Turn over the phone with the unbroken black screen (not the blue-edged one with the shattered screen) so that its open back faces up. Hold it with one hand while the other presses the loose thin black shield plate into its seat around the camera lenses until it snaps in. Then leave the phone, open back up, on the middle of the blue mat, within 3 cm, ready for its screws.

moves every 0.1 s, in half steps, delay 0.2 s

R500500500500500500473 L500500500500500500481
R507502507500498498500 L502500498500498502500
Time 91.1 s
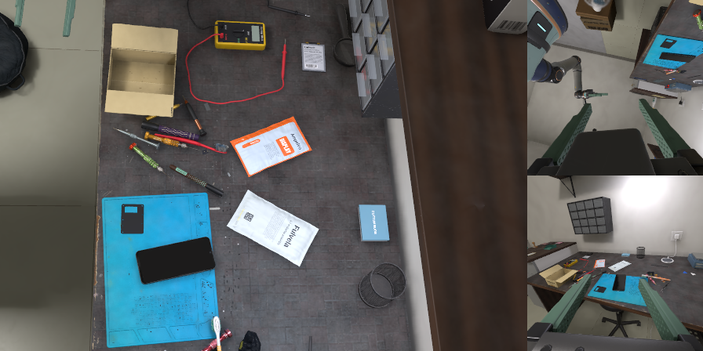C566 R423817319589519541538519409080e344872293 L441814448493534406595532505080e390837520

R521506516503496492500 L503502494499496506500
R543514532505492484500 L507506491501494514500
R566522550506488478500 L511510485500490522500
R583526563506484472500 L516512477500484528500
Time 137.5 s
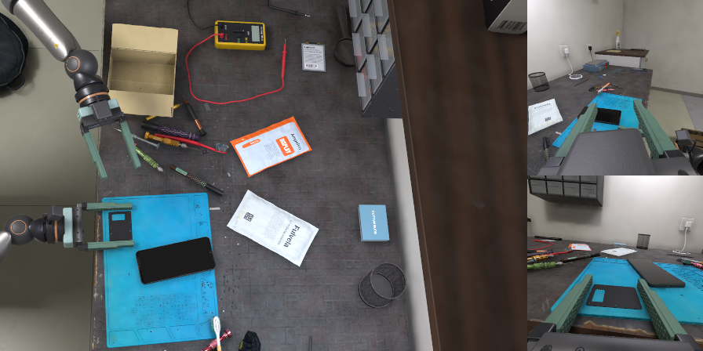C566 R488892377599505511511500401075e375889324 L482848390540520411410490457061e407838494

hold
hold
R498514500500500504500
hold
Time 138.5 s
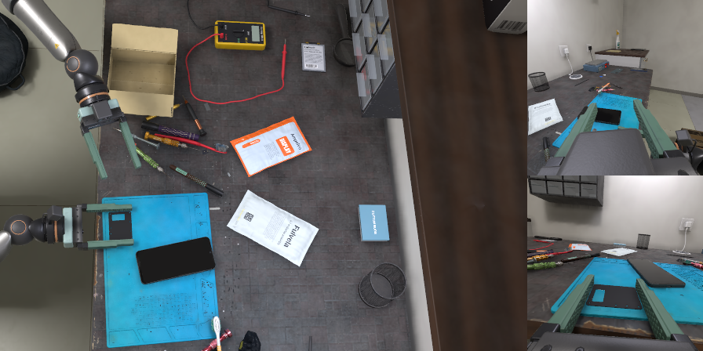C566 R488892377599504511511500401070e375889324 L482848390540520411410490457061e407838494

R496490500
R486492499500500500497
R478496498
R482498496500500500497
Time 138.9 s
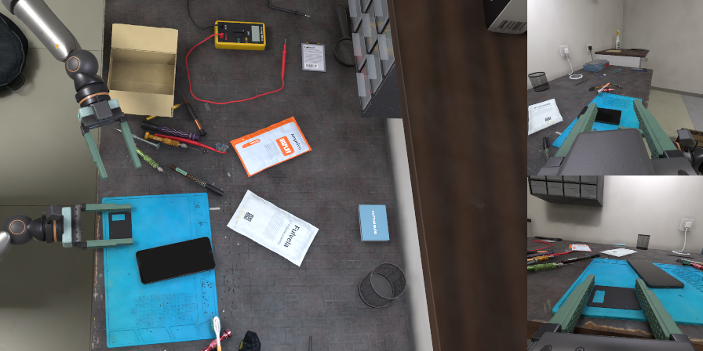C566 R488891377599504511511500401068e375889323 L482848390540520411410490457061e407838494

R492500499
R498500500500500500497
hold
R500500500500500500516
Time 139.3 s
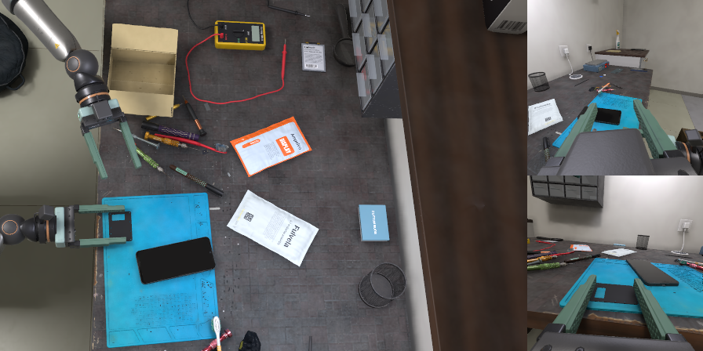C566 R484890377599504511511500401062e373889321 L482848390540520411410490457061e407837494

R504500500
R510502501
R514502501500500502500
R518504502
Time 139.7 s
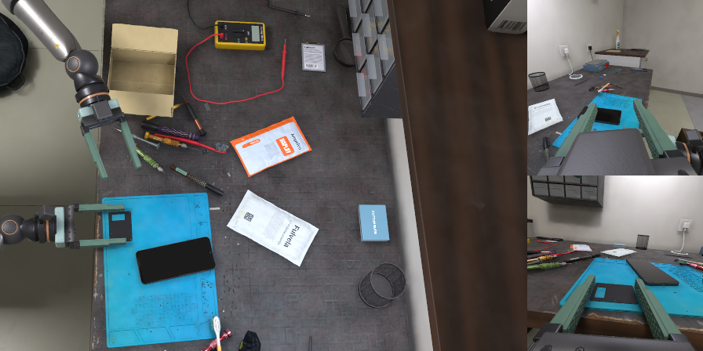C566 R485890377599505511511500401071e373889321 L482848390540520411410490457061e407837494

R514506501500500502500
R506506501
R502504500
hold
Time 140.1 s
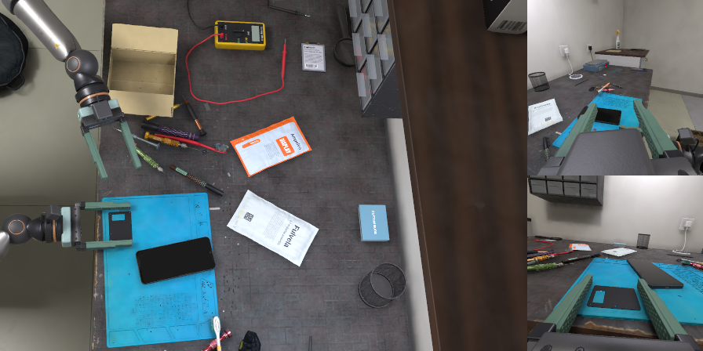C566 R488891377599506511511500401075e375888323 L482849390540520411410490457061e407837494

hold
hold
R500502500
R500506500
R500510500
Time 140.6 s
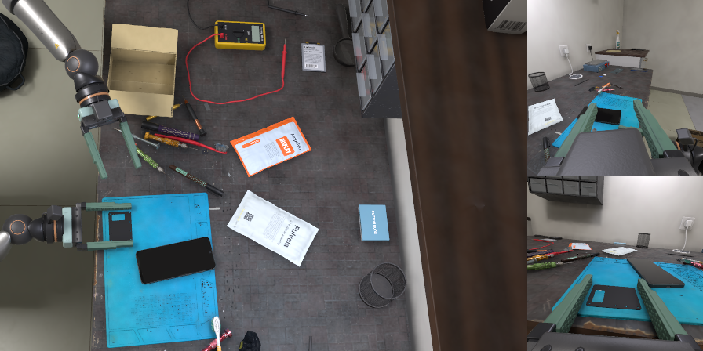C566 R488892377599506511511500401075e375888323 L482848390540520411410490457061e407837494

R500512500
R500514500
hold
R498516500
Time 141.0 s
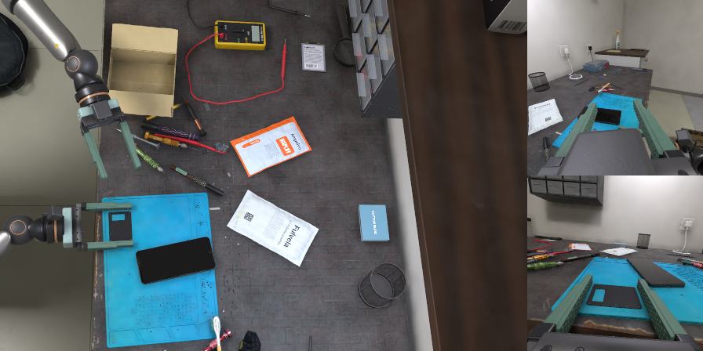C566 R488892377599505511511500401075e375889323 L482848390540520411410490457061e407837494

hold
hold
R498514500
hold
hold
R498514500500500504497
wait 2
R498514500500500504497
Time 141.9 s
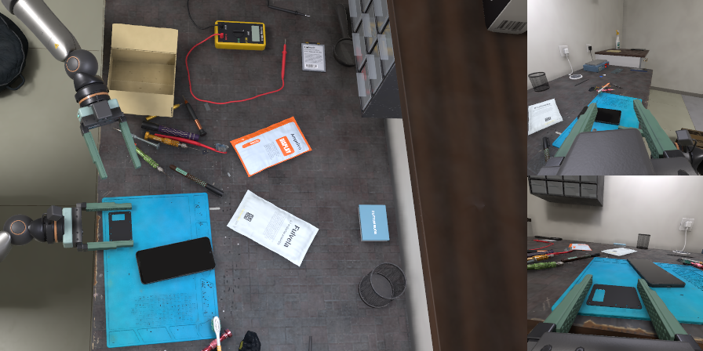C566 R488892377599505511511500401075e375889323 L482848390540520411410490457061e407838494

hold
R500514500500500504497
hold
hold
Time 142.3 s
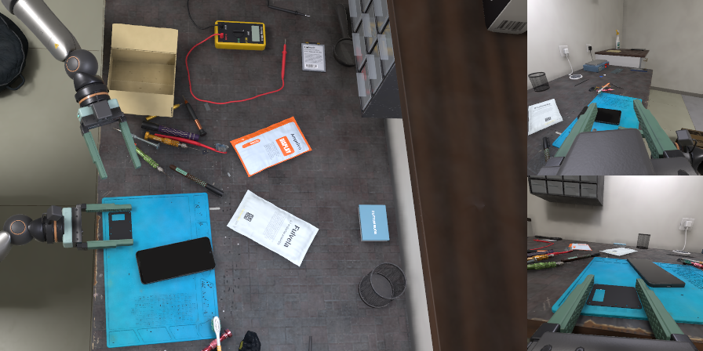C566 R488892377599505511511500401070e375889323 L482848390540520411410490457061e407838494

R498514498500500504496
R498514498500500504509
hold
hold
hold
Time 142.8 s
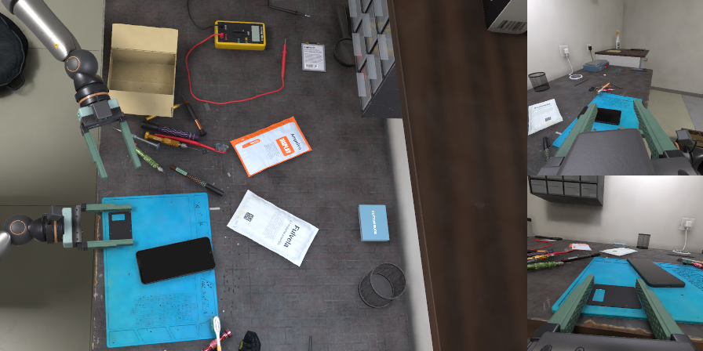C566 R488892377599505511511500401070e375889323 L482848390540520411410490457061e407838494

hold
R500512500
R500508500500500502500
R498506500
R498504500500500500500
R498502500
R496500500
R496498500
R496498500
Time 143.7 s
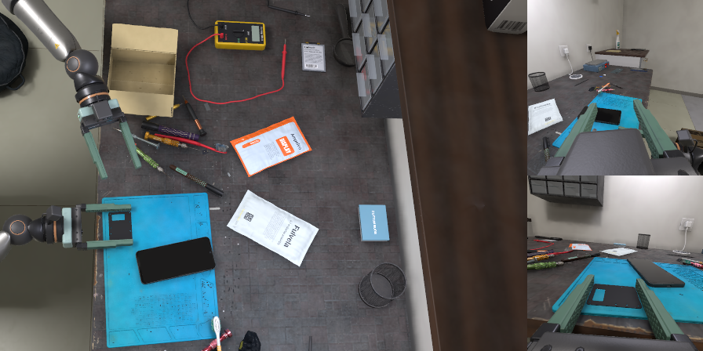C566 R488892377599505511511500401070e375889323 L482849390540520411410490457061e407838494

R496496500500500500497
R494496499
hold
R500500498500500500497
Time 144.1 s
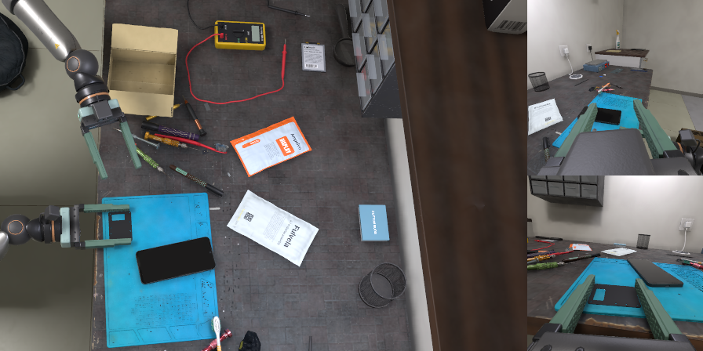C566 R487891377599505511511500401065e374889323 L482848390540520411410490457061e407837494

hold
R500500500500500500513 L500500500
hold
R504500500
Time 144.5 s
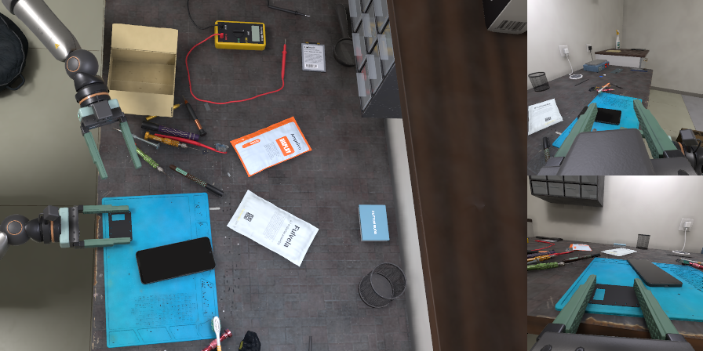C566 R487891377599505511511500401063e374889322 L482848390540520411410490457061e407837494

R508500501500500502500
R508500501
R506502501500500502500
R504504500
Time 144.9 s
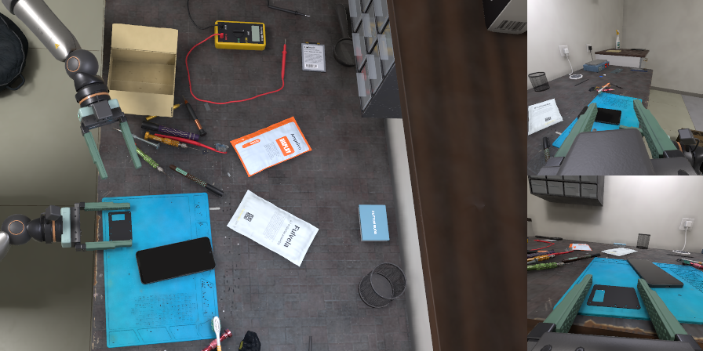C566 R488891377599505511511500401076e375888322 L482848390540520411410490457061e407837494

hold
hold
hold
R500504500
R500508500
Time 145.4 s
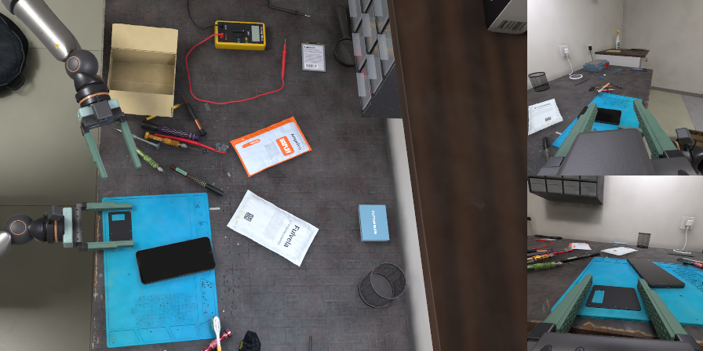C566 R488892377599506511511500401076e375888323 L482848390540520411410490457061e407837494

R500510500
R500512500
R500514500
hold
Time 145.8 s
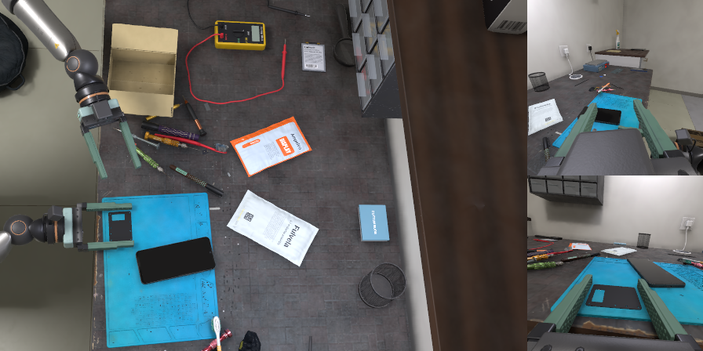C566 R488892377599505511511500401076e375888323 L482848390540520411410490457061e407837494

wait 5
R500514500500500504497
hold
R498516498500500504497
hold
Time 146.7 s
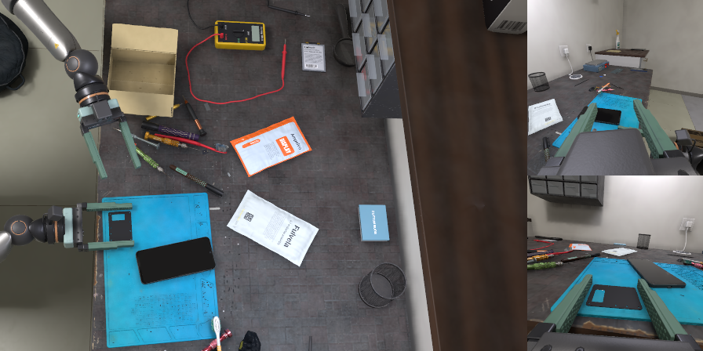C566 R489892377599505511511500401073e375889323 L482848390540520411410490457061e407838494

R498514498500502504497
hold
hold
hold
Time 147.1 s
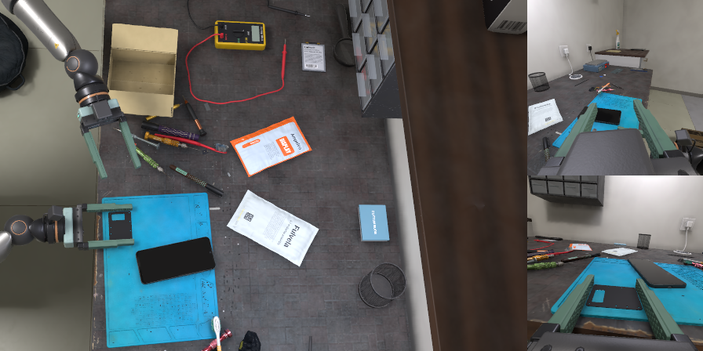C566 R489892377599505511511500401070e375889324 L482848390540520411410490457061e407837494

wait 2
R498514498499500506500
hold
R500514498499500508500
R500514498499500510500
R500514498499500510500
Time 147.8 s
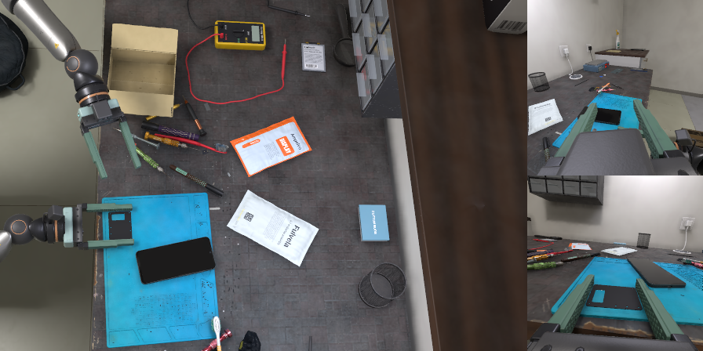C566 R488892377599505511511500401070e375888323 L482848390540520411410490457061e407837494

R500514498499500508500
R500512498499500508500
R500512498499500508500
hold
